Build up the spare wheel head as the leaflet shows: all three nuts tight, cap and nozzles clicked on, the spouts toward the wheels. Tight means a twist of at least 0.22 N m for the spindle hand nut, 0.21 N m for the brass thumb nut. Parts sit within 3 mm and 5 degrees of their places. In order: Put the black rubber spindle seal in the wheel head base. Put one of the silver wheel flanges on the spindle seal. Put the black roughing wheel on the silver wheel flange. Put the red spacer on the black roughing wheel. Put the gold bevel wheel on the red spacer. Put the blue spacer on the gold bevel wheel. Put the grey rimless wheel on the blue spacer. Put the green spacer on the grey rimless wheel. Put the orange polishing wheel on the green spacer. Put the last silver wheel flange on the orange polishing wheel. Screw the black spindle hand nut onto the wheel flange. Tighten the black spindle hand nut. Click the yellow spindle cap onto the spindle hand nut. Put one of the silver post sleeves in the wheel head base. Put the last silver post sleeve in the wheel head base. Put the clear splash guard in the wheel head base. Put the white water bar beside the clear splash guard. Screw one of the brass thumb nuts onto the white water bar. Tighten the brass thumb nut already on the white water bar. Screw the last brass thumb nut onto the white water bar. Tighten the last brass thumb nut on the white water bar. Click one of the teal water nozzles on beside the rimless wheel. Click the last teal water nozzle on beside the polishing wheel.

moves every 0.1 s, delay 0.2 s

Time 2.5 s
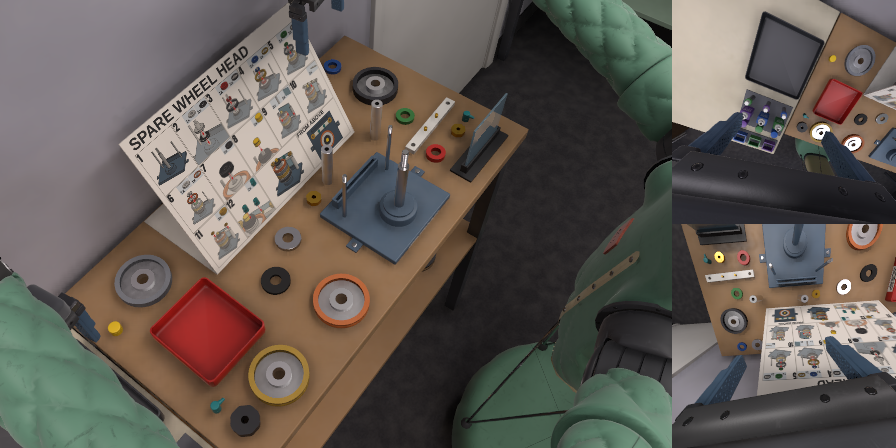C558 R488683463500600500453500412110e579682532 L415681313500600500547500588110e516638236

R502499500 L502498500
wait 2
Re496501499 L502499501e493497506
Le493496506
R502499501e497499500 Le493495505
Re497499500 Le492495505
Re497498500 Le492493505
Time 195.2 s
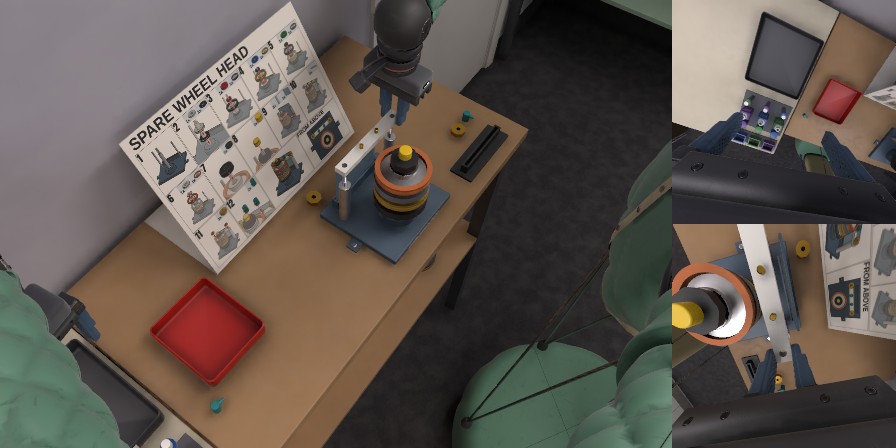C558 R520720447500600500420500560021e593627543 L415681313500600500547500588110e506592230

R502499500
hold
hold
hold
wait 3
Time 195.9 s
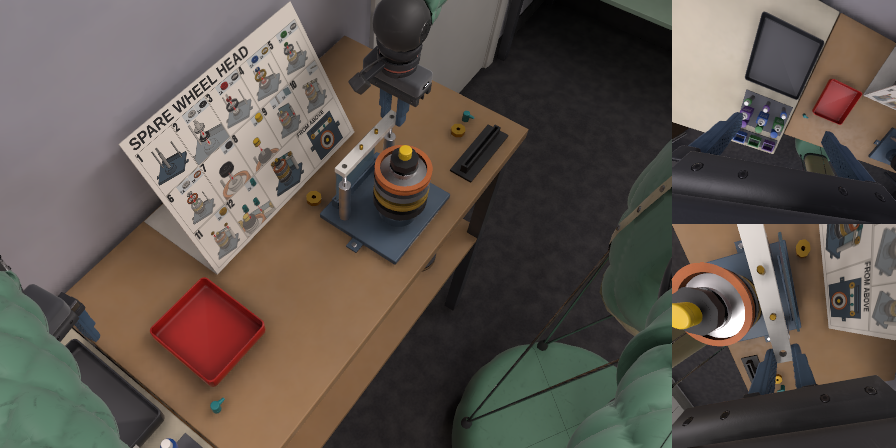C558 R520720447500600500420500560021e593627543 L414682313500600500547500588110e506592230

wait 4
R502500501
R502503501
R502506501499500501500
R502508500
R502510500
R501512500500499500500
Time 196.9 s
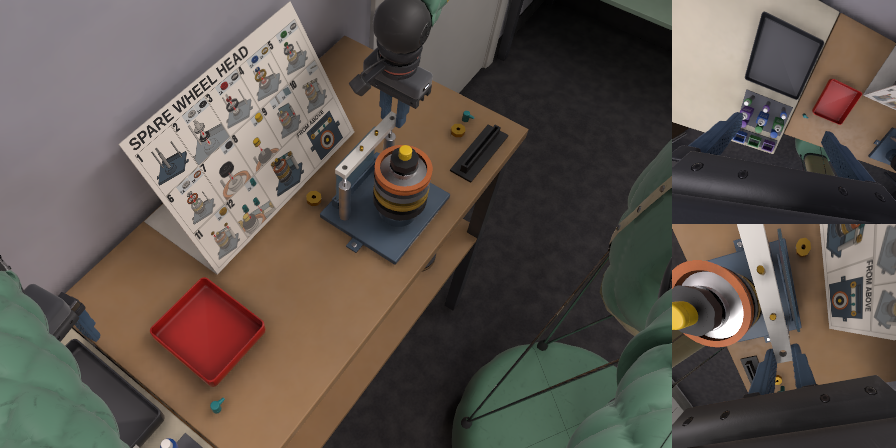C558 R520722447500600500420500560021e593628543 L414682313500600500547500588110e506592230

R502514501
R502513501e492508496
R502509501e493504497
R502506501500500500514
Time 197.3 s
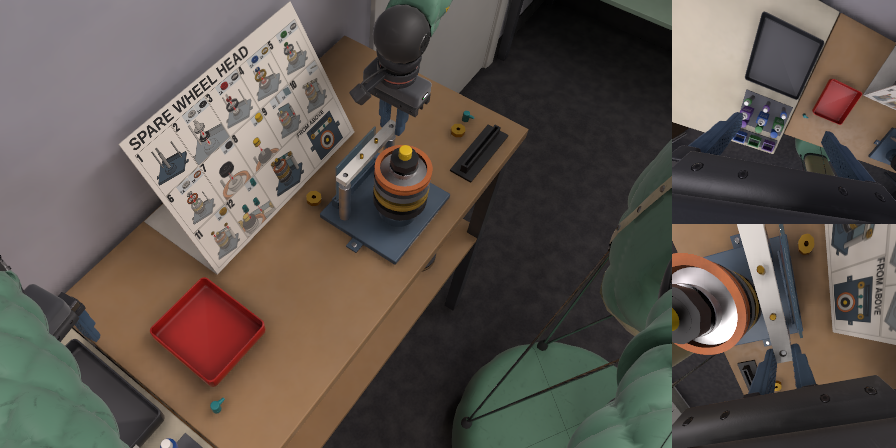C558 R520728447500600500420500559021e592632543 L414682313500600500547500588110e506592230

R502502501500500500509
hold
R502499501
hold
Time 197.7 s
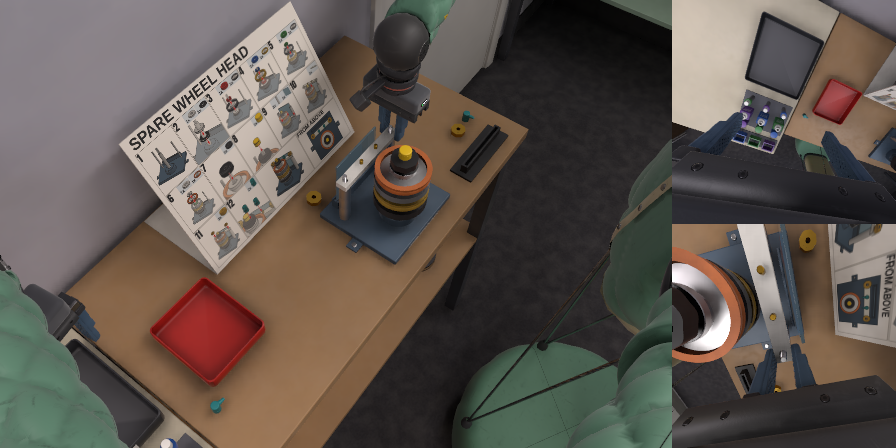C558 R520731447500600499420500559021e592633543 L414682313500600500547500588110e506592230

hold
hold
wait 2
R501492500
R502485501
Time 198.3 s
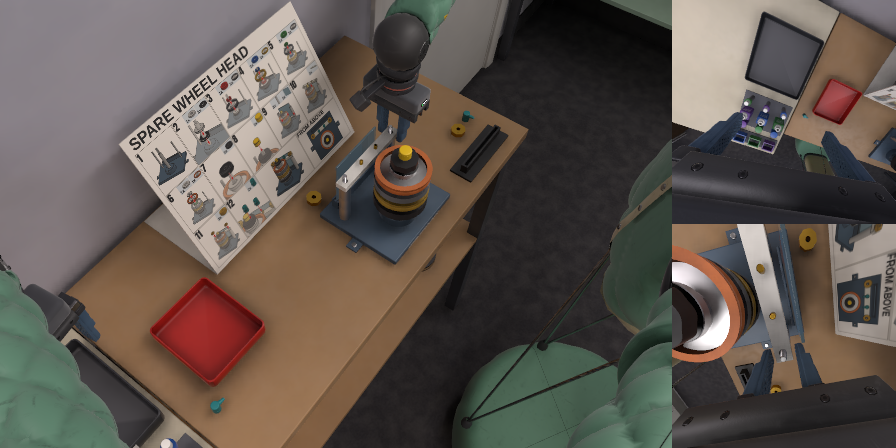C558 R520731447500600500420500559030e592633543 L414682313500600500547500588110e505592230

R504478502500498500500
R507474504500496500504
R512482507500492500500
R518494510500487500500
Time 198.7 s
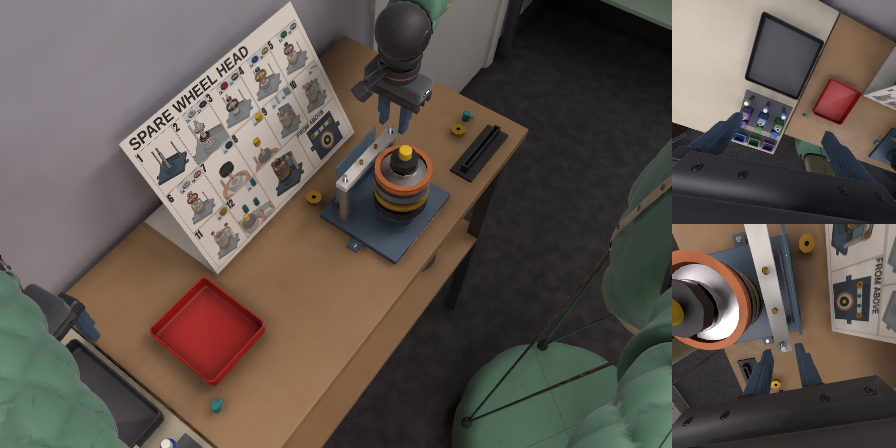C558 R521724448500600500418500558030e593630544 L414682313500600500547500588110e506592230

R523506514500483500500e518503508
R525513516500481500500e520506509
R527517517500479500500e521508509
R529518517500478500500
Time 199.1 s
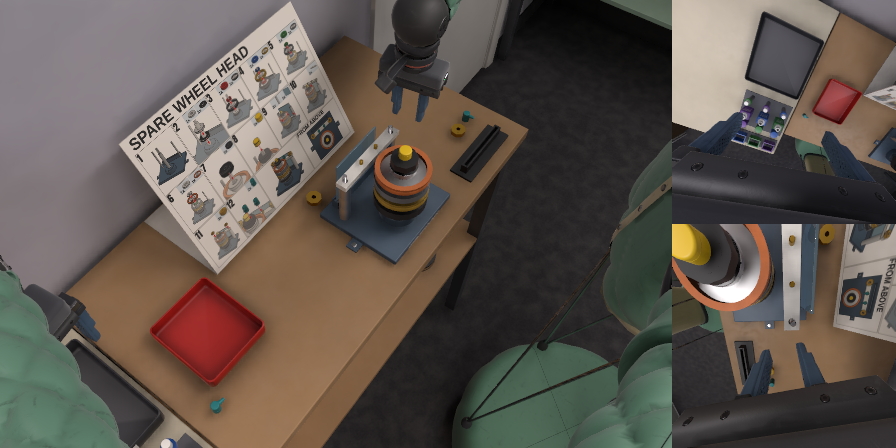C558 R528723453500600500408500539034e601628547 L415682313500600500547500588110e506592230

R530519518500477500505
R532521519500476500504
R533522521500475500500
R533522521500475500500e530508507
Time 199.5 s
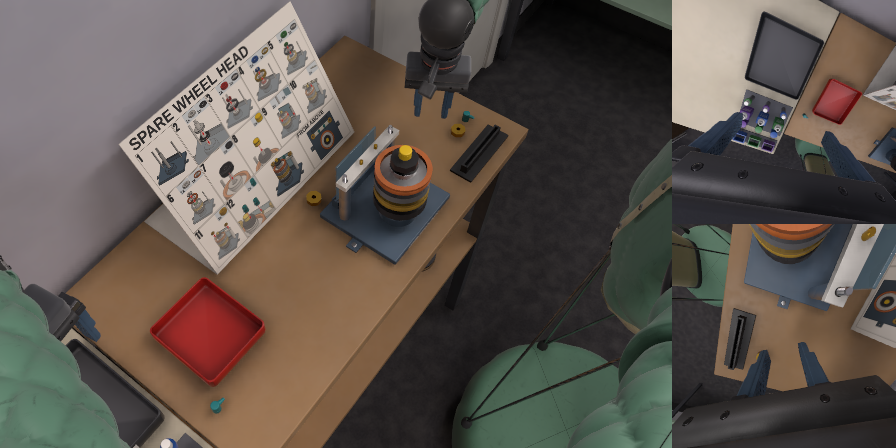C558 R541732461500600500400500506039e614632552 L414682313500600500547500588110e505592230

R530522519500477500500
R526522516500480500500
R518521511500486500500
R511519507500492500505e506516501
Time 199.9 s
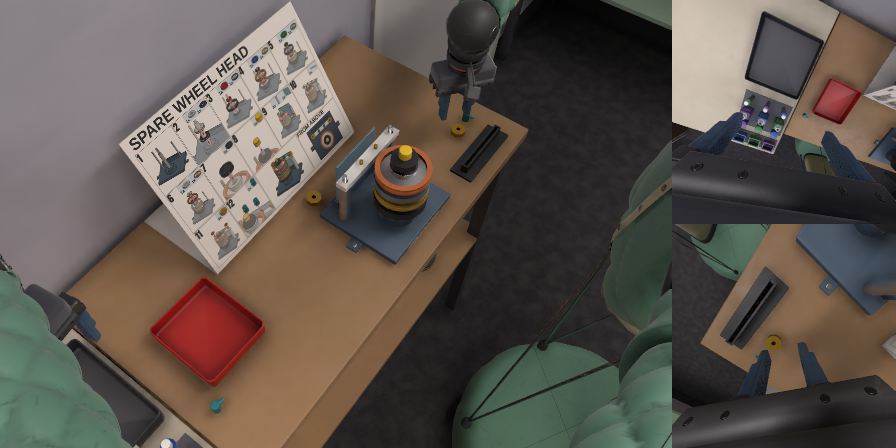C558 R554742469500600499405500470038e629636556 L415681313500600500547500588110e506592230

R506514504500496500500e503518500
R503508501e499514500
R502503500e496508500
R502500500500500500497e497504499
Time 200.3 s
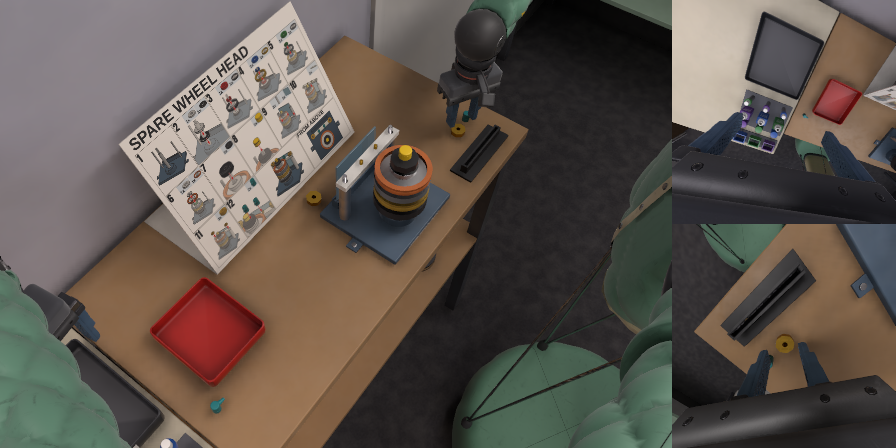C558 R558750472500600499409500459043e635642557 L414682313500600500547500588110e505592230

hold
R501499500
hold
hold
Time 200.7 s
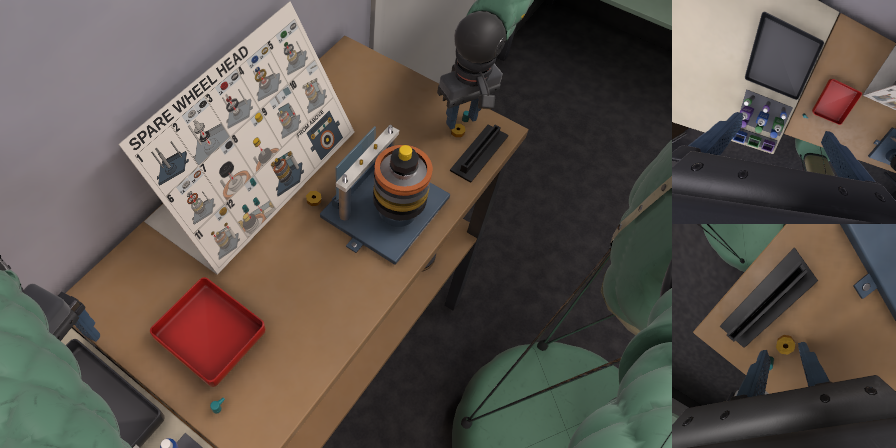C558 R558751472500600499409500459040e636644557 L414681313500600500547500588110e505592230

hold
hold
hold
R501499500
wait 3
R501503500
R500507501501501500500
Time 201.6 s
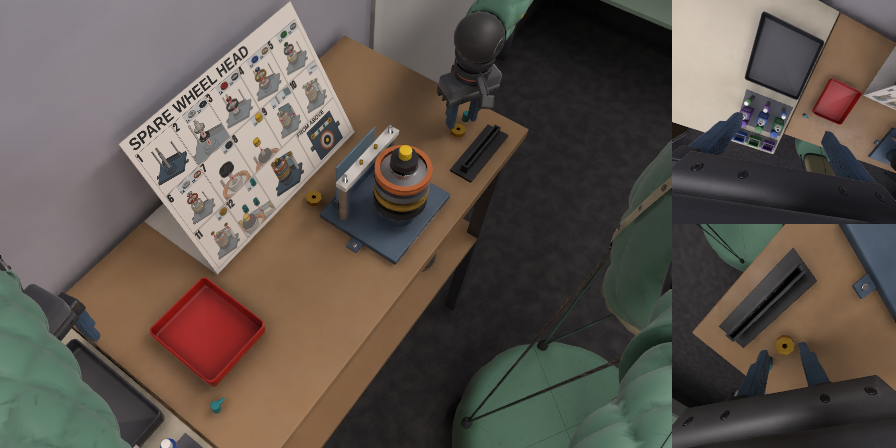C558 R558751472500600499409500459040e635644557 L414682313500600500547500588110e505592230

R500512501
R500515501
R501513501500500501500
R502509500500500501460
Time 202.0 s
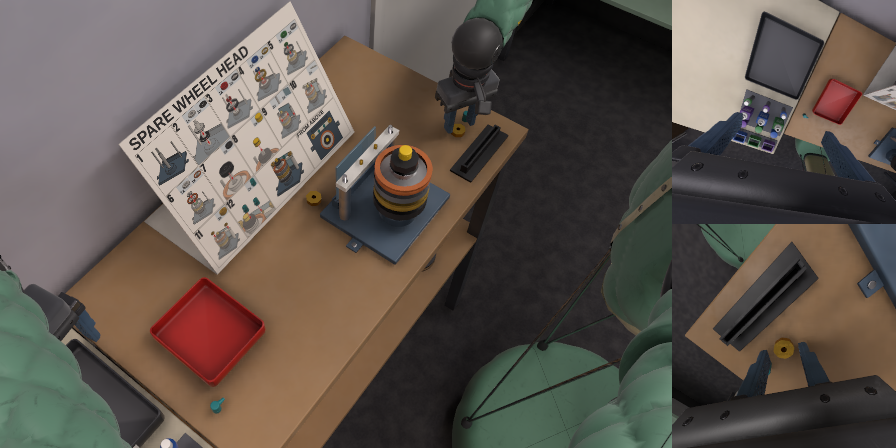C558 R557755472501600500408501460040e634646557 L414682313500600500547500588110e505592230

R502504500
hold
hold
hold
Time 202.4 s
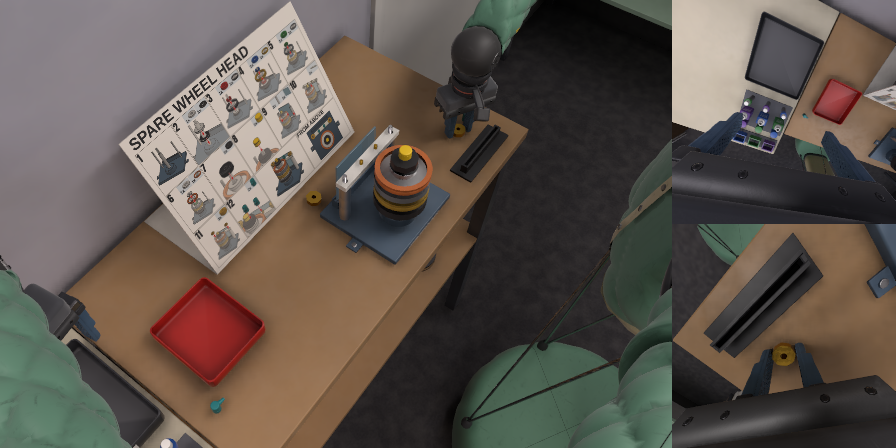C558 R557758472500600500408500460027e633648557 L414681313500600500547500588110e505592230

hold
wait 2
R501495500
R501490500500499500500
R498482498500496500500
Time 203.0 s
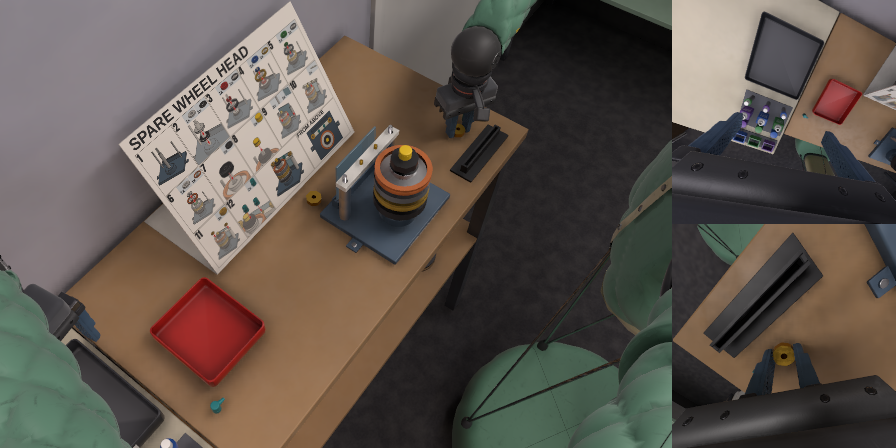C558 R557758472500600500408500460027e633648557 L414682313500600500547500588110e505592230

R493474495500491500500e487484498
R484468489500482500500
R477466484500474500500
R471465480500467500500
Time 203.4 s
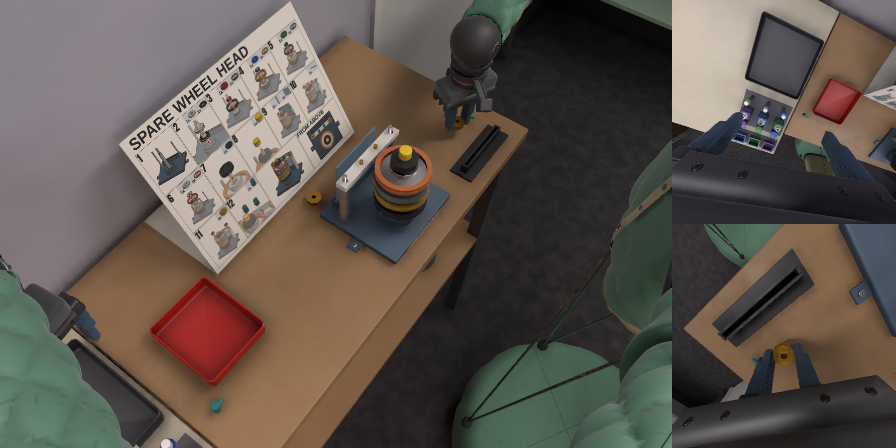C558 R555750470500600500413500451027e632644557 L415681313500600500547500588110e505592230

R468464479500463500500e457474488
R466462477500461500500e454470485
R466462477500462500500e457472484
R467463477500462500500e460477483
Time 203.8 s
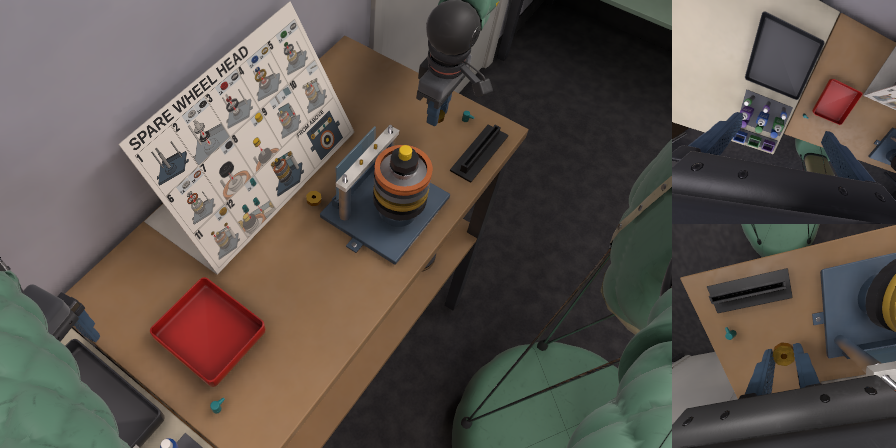C558 R541734461500600500449500414027e617634553 L414682313500600500547500588110e505592230

R468464477500462500500e463480483
R471469480499466500500e468484484
R476476484499472500500e473490486
R484487490500481501500e480494489
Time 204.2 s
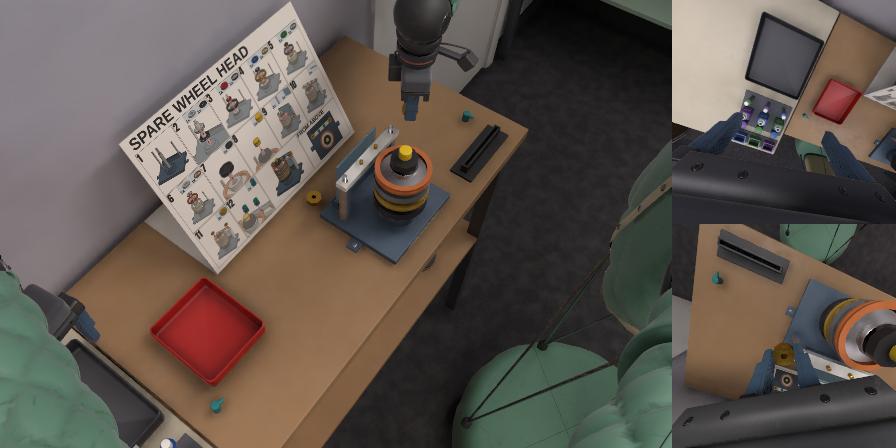C558 R526719451500600500503500400027e601622546 L414682313500600500547500588110e505592230

R491496493500488501500e485501493
R497501497500494500500e490503496
R500502500
hold
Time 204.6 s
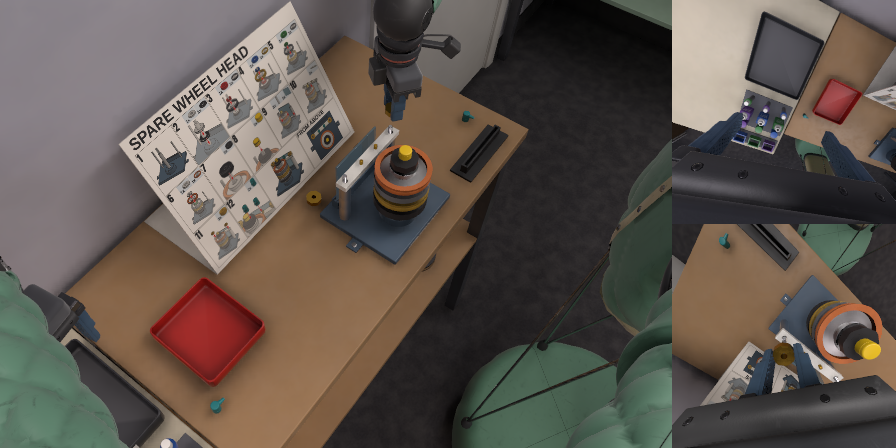C558 R519715446500600500529500404027e593618542 L414682313500600500547500588110e506592230

hold
hold
R502502500
R502505500
R502510500
